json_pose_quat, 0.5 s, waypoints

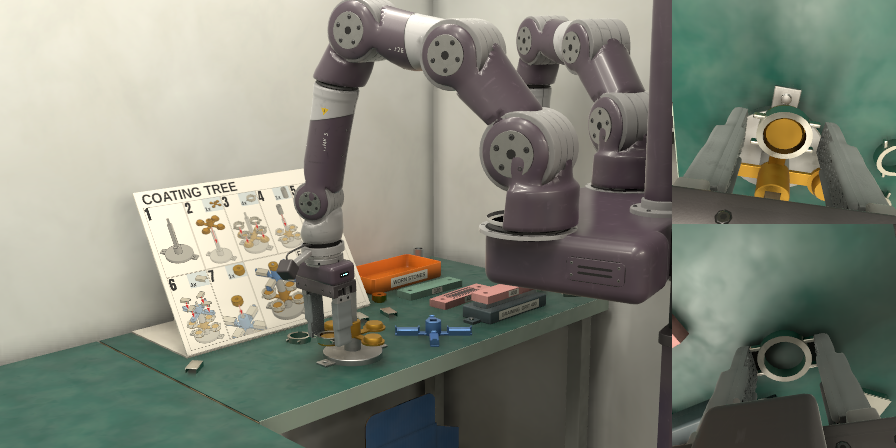R 314 -362 15, 0 0 -100, -46 -89 0, 48. L 409 182 52, -2 -5 -100, 98 -21 -1, 56. Base. Camera -443 1281 519, 59 -78 -20, -80 -60 -3
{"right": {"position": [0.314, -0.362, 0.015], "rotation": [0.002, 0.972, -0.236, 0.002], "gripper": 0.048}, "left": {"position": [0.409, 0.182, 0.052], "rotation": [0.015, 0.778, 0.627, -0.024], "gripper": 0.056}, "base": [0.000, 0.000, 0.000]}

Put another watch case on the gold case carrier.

{"right": {"position": [0.313, -0.363, 0.033], "rotation": [0.002, 0.972, -0.235, 0.003], "gripper": 0.038}, "left": {"position": [0.411, 0.184, 0.068], "rotation": [0.016, 0.778, 0.628, -0.025]}}
